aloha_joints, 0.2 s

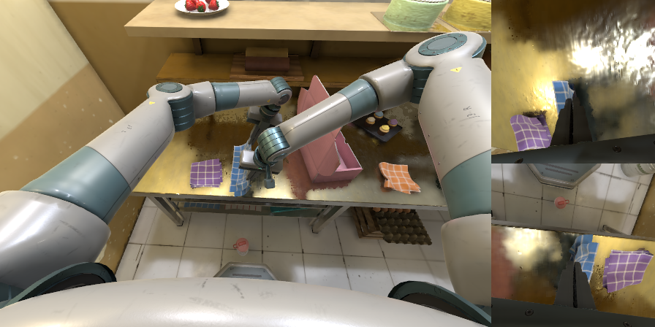R joints 96 18 -122 123 58 -54 118, 487 5 83, 20 23 -95, -1 97 23, 2. L joints 79 -1 -95 62 -105 97 64, 671 5 80, -1 33 -95, 1 -95 -33, 2. Torso joints 777. Base. Head 3 54. Camera 130 2 672, 58 3 -82, 5 -100 0
[1.382, -0.009, -1.666, 1.077, -1.838, 1.699, 1.125, 0.02, 1.670, 0.309, -2.129, 2.150, 1.019, -0.942, 2.054, 0.02, 0.777, 0.000, 0.000, 0.000, 0.050, 0.948]

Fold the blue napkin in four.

[1.356, -0.017, -1.655, 1.056, -1.845, 1.647, 1.118, 0.00, 1.652, 0.312, -2.155, 2.141, 1.004, -0.958, 2.043, 0.01, 0.777, 0.000, 0.000, 0.000, 0.050, 0.948]
